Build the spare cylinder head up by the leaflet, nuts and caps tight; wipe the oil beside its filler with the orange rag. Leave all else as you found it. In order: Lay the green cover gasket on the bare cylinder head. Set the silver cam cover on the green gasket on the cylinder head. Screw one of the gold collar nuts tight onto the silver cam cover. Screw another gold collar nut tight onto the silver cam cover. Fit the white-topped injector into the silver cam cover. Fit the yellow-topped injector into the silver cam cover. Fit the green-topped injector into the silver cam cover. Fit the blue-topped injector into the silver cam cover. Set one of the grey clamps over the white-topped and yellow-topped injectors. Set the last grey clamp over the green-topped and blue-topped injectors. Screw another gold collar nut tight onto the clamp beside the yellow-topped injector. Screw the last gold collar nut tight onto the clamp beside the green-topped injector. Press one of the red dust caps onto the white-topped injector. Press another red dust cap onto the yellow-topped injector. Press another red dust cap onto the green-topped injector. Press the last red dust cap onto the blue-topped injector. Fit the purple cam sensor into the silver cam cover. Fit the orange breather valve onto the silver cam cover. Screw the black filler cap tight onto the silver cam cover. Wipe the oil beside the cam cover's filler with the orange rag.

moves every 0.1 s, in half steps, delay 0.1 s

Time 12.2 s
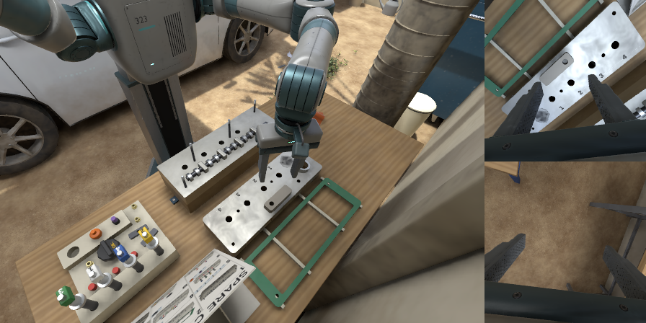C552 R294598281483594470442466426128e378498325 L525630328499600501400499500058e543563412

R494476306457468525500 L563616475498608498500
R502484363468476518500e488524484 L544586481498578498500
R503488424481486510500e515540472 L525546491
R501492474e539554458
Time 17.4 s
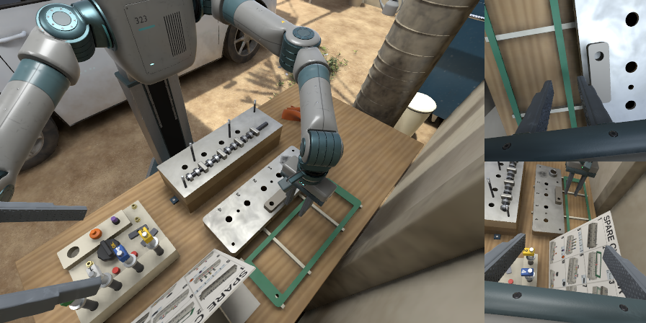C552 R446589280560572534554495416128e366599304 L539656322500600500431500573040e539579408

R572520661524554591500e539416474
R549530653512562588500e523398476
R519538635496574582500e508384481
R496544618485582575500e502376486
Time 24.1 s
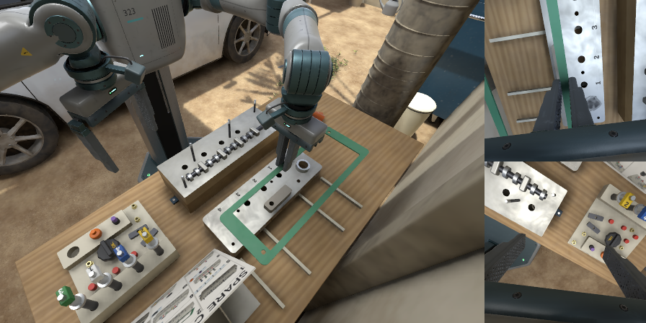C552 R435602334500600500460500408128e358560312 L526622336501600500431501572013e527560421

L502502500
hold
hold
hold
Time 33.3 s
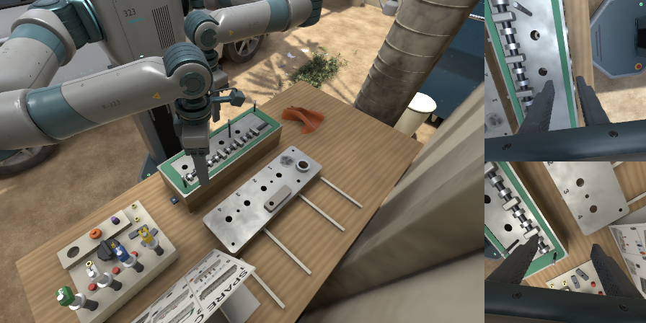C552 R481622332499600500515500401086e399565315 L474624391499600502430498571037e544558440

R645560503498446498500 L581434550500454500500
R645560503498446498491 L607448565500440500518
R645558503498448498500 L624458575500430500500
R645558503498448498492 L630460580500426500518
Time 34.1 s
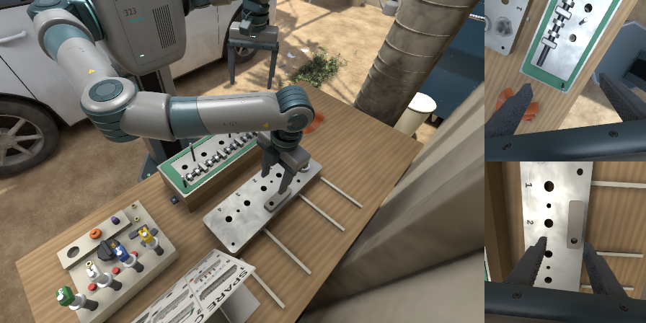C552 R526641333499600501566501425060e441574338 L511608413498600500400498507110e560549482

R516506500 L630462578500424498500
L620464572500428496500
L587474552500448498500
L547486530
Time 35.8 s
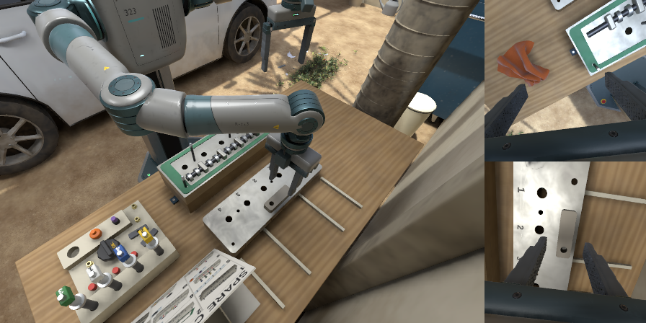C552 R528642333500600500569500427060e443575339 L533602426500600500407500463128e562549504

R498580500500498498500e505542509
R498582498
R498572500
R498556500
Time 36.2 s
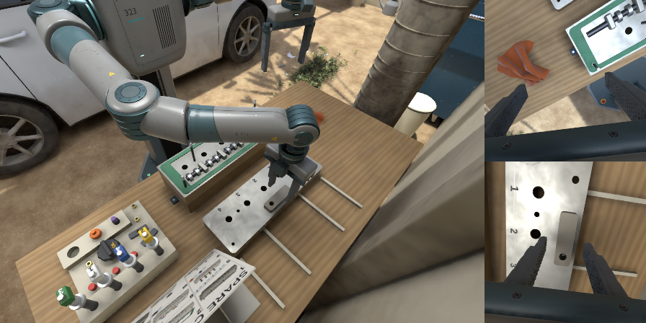C552 R528654332500600500569500428060e443581340 L533602426500600500407500463128e562549504

R498544502
R496538502
R496526500
R498512500
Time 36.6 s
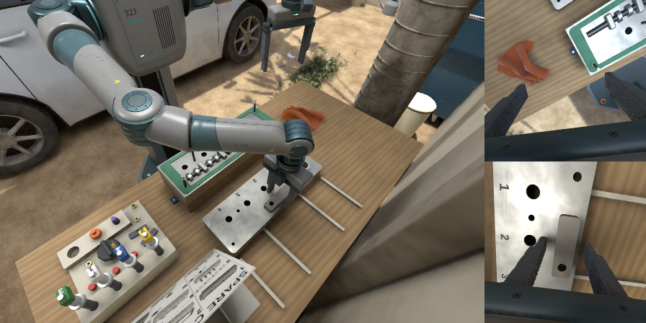C552 R528662332500600500569500428060e443585341 L533602426500600500407500463128e562549504

hold
R498498502502500500460
R496498502502500500460
R496498502500500500460
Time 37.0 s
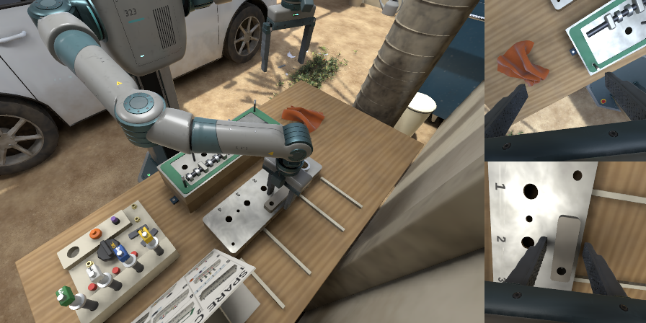C552 R529663332500600500569500428032e444586342 L533602426500600500407500463128e562549504

R496498500500500500490
R496498500500500500490
R496498500500500500490
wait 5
R496464500
R496430500
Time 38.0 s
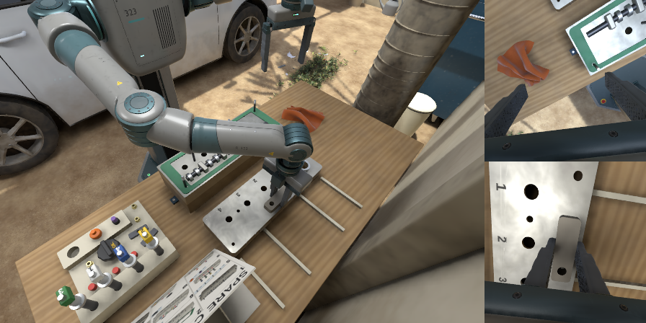C552 R529663332500600500569500428032e444586342 L533602426500600500407500463128e562549504

R496394500
R497370506e506430499
R495358505e512426503
R493362505e506426503
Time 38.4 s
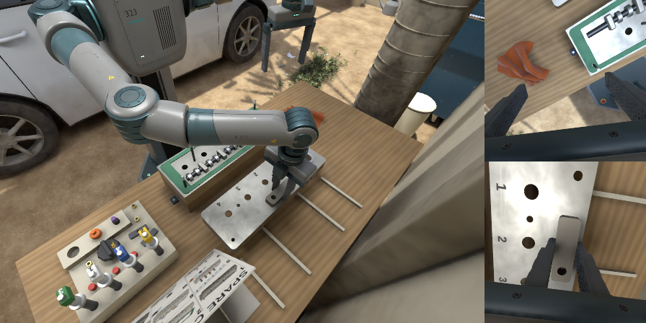C552 R529646332501600499569499428032e442577339 L533602426500600500407500463128e562549504

R484372512e500436498
R473390525e487446488 Le500502496
R454406545e471458476 Le500502496
R438418565e459462469
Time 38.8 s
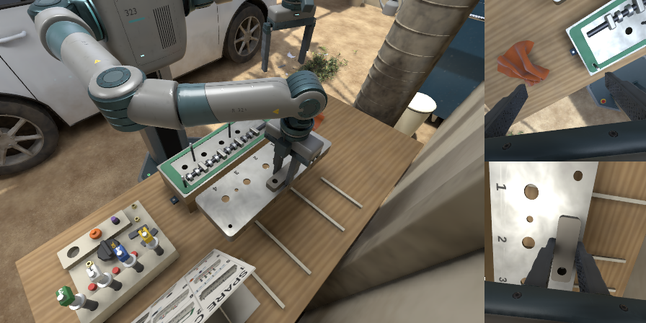C552 R526629335501600499569498428032e439567336 L533602426500600500407500463128e562548504

R423428578e448472464
R416434583e450478466
R413436587e453480470
R415438587e462476477
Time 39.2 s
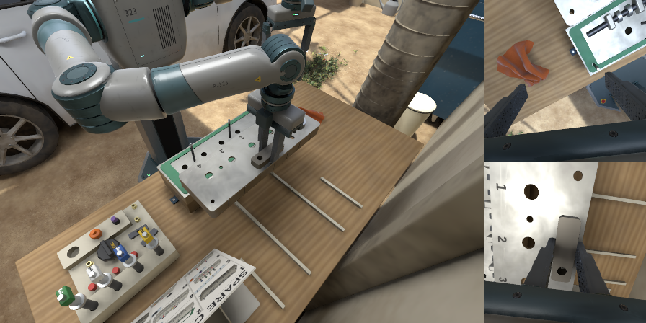C552 R514619347502600498569498427032e430563329 L533602426500600500407500463128e562548504

R415438589e468474482
R415438587e468470484
R415438589e475470489
R420446583e479474491
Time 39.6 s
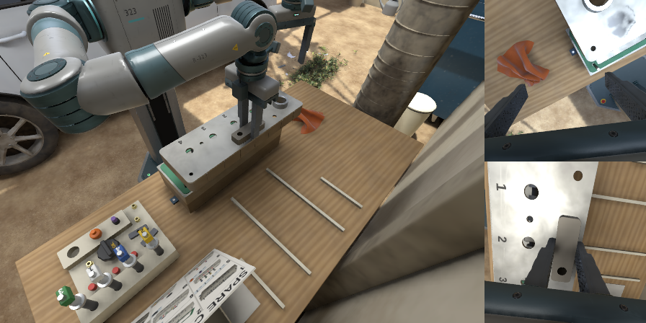C552 R501611361502600499569498427032e424558326 L533602426500600500407500463128e562548504

R436482567e485496492
R457518543e491516493
R475528523e498526496
R489518511e500516498
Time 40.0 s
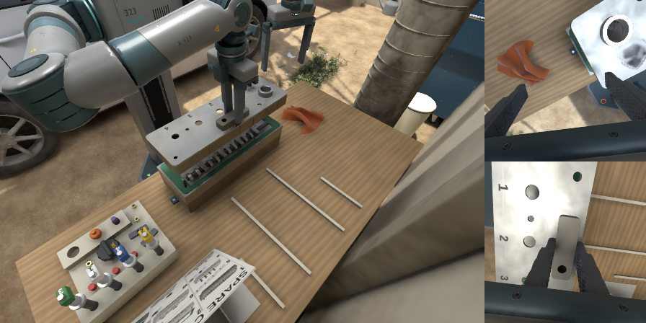C552 R492612369502600499569498428032e421558324 L533602426500600500407500463128e562548504

Re502506500
hold
hold
hold
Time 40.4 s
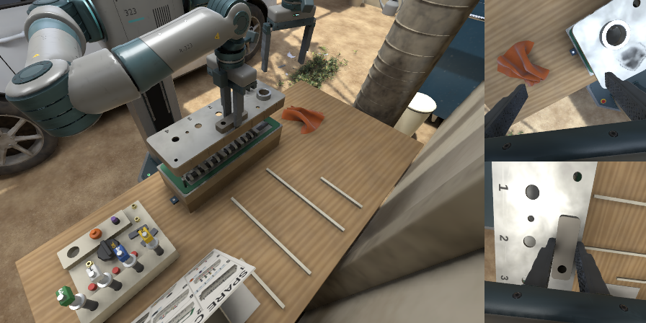C552 R492613370501600499569498428032e421559324 L533602426500600500407500463128e562548504

R496500504505500505500
R496512504505502505500
R497522506507502505500
R497524506
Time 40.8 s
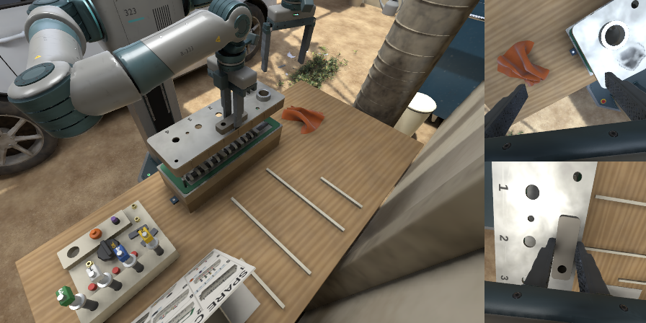C552 R492616370501600500569500427032e422561324 L533602426500600500407500463128e562548504

R496522504
R494518503504498504500
R496510502
hold
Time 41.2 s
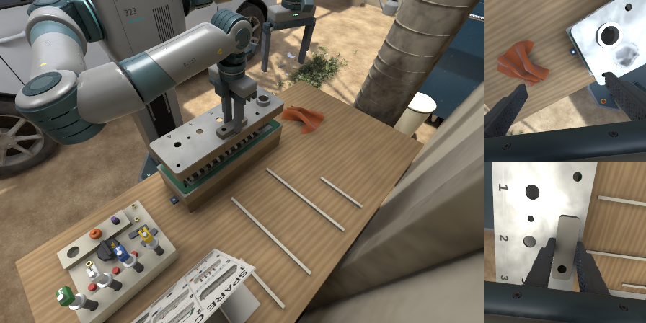C552 R492621370500600501569501428032e422564324 L533602426500600500407500463128e562548504

hold
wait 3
R494488503
hold
hold
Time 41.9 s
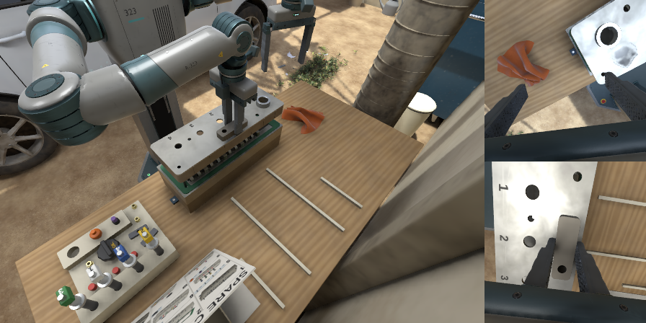C552 R492621370500600501569501428032e422565324 L533602426500600500407500463128e562548504

hold
R494490501
R496494502
R496498502
R496502502
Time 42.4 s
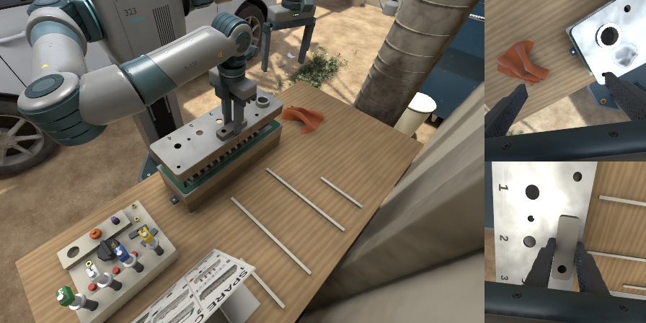C552 R492622370500600501569501428032e422565324 L533602426500600500407500463128e562548504

R496504502
R496504502504500502500
R494504501
R494504503
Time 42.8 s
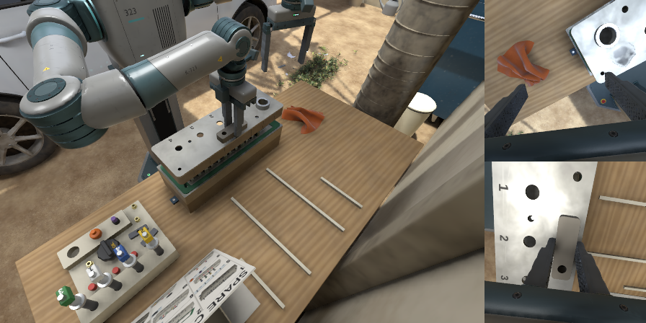C552 R492624370500600501569501428032e421567324 L533602426500600500407500463128e562548504

R496504504
R496506504
R496506502
R494506501
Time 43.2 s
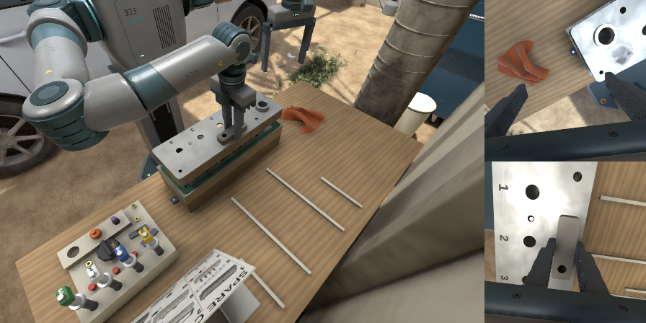C552 R492627371500600501569501428032e421568324 L533602426500600500407500463128e562548504

R494504501
R494504501
R496504504504500502500
R496486502
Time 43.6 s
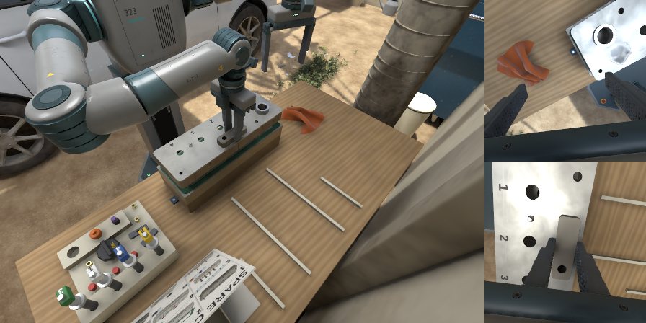C552 R492629370500600501569501428032e421570324 L533602426500600500407500463128e562548504

hold
hold
hold
hold
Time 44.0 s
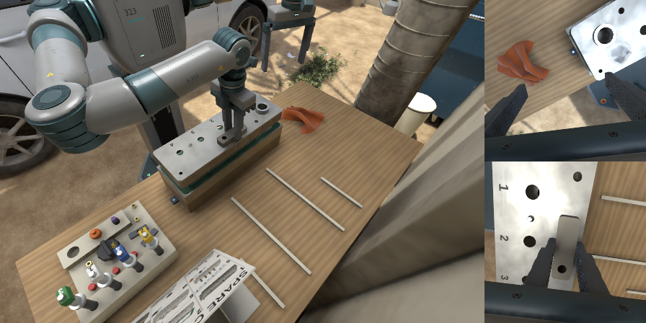C552 R492628370500600501569501428032e421569324 L533602426500600500407500463128e562548504

hold
R496482504
R496476504
R496470504
R496468504
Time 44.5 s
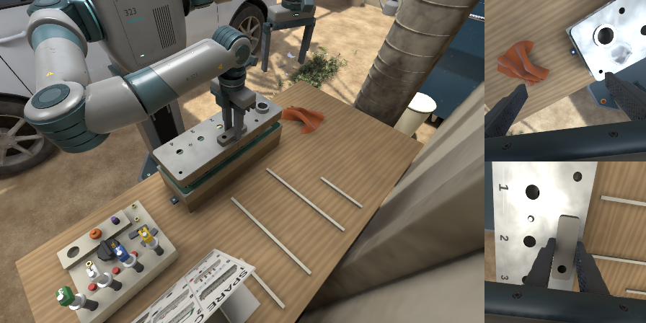C552 R492627371500600501569501428032e421569324 L533602426500600500407500463128e562548504

R496468502
R496468502
R496468502
R496468502
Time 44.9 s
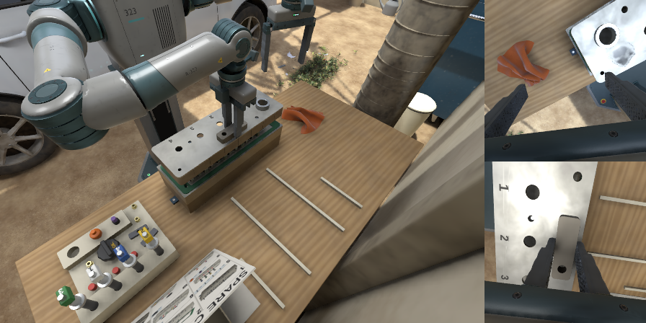C552 R492623370500600501569501428032e421567324 L533602426500600500407500463128e562548504

R496470504
R496470502
hold
R496482502
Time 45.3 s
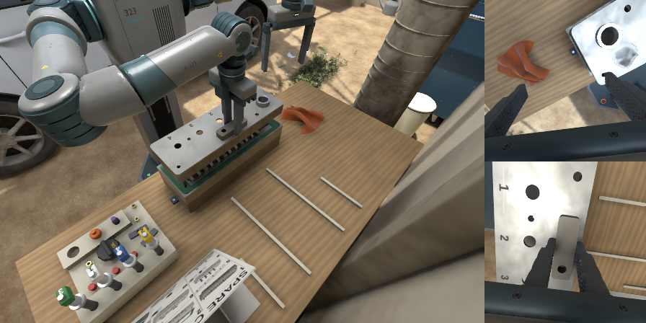C552 R492620371500600502569501428032e422565324 L533602426500600500407500463128e562548504

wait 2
R496482502502502502500
R496478504502504502500
R496486504504502502500
R496500504504498502500
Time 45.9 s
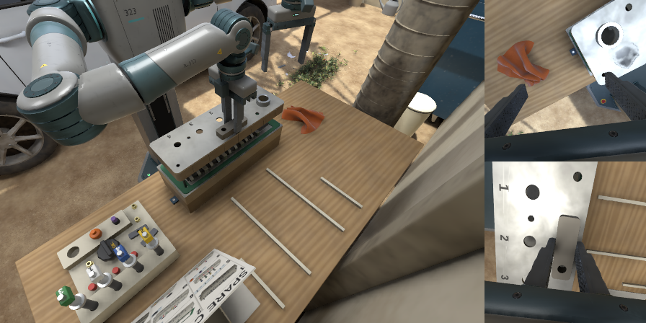C552 R492619371500600501568501427032e422564324 L533602426500600500407500463128e562548504

hold
hold
R496492502
hold
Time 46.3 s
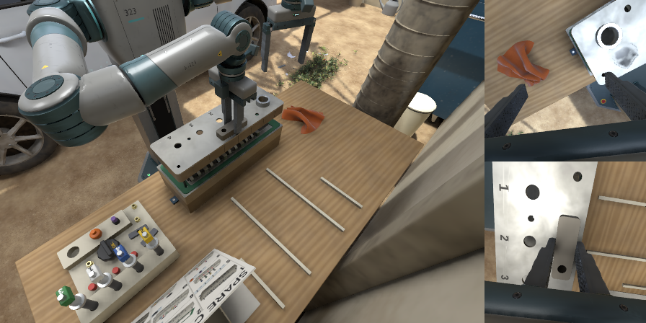C552 R492621371500600501569501428032e422565324 L533602426500600500407500463128e562548504

hold
R496492502
R496496502
R496500502
R496502502
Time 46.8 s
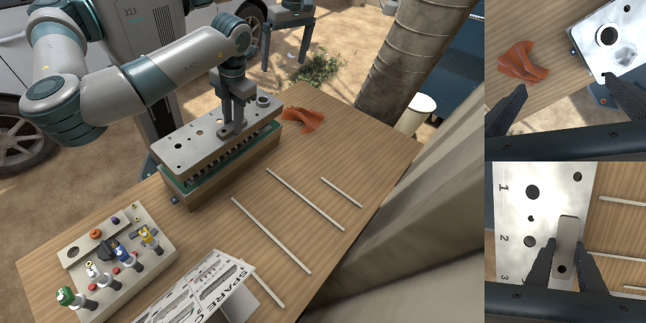C552 R492622371500600501569501428032e422566324 L533602426500600500407500463128e562548504

R496504502
R496504502
R496504502
R496502502
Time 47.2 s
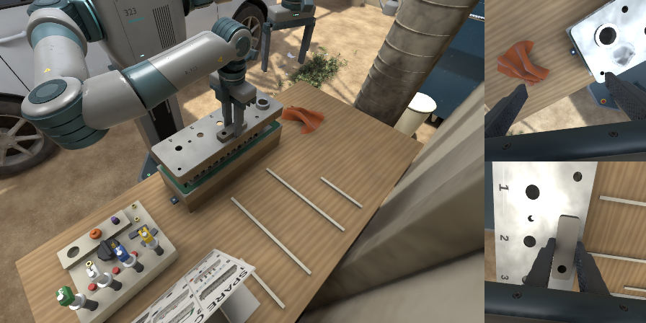C552 R492624371500600501569501428032e422567324 L533602426500600500407500463128e562548504

R496502502
R496502502
R496504502
R496504502
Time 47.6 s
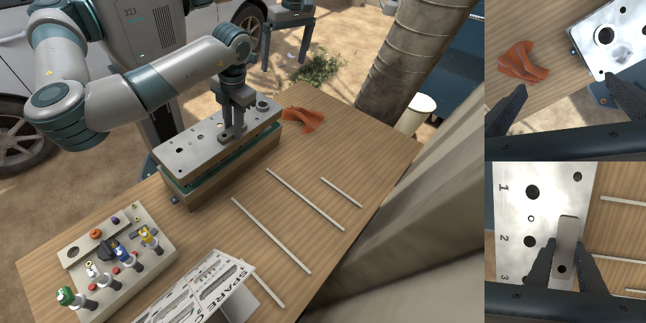C552 R492626370500600501569501428032e421569324 L533602426500600500407500463128e562548504

R496504504
R496502504
R496502502
R496504502
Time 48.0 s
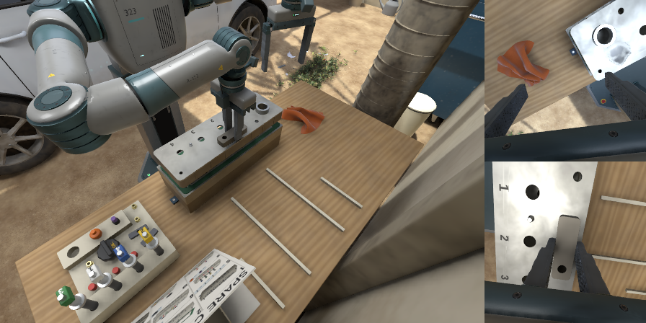C552 R492629371500600501569501428032e421570324 L533602426500600500407500463128e562548504

R496504502
R496504502
R496502502
R496502502
